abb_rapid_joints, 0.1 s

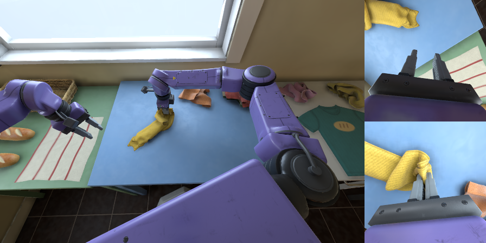R joints 87 34 82 91 55 97 -32, 540 -127 867, 6 -3 -100, 87 -48 6, 9. L joints 113 51 64 102 91 88 -144, 490 186 963, -10 -25 -96, -34 92 -20, 39. Torso joints 731. Base. Head -24 57. Camera 114 -28 1433, 49 -22 -84, -41 -91 0
T_ROB_R: MoveAbsJ [87.4,33.9,82.1,91.1,54.6,96.5,-32.0], vmax, fine, tool0;
T_ROB_R: g_MoveTo 8.9;
T_ROB_L: MoveAbsJ [113.2,51.4,64.5,102.1,91.0,88.4,-143.6], vmax, fine, tool0;
T_ROB_L: g_MoveTo 38.7;
Set_torso [730.6];
Set_base [0.0,0.0,0.0];
Set_head [-24.0,57.4];

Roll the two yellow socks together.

T_ROB_R: MoveAbsJ [90.7,34.1,78.0,100.0,43.0,96.2,-21.0], vmax, fine, tool0;
T_ROB_R: g_MoveTo 4.3;
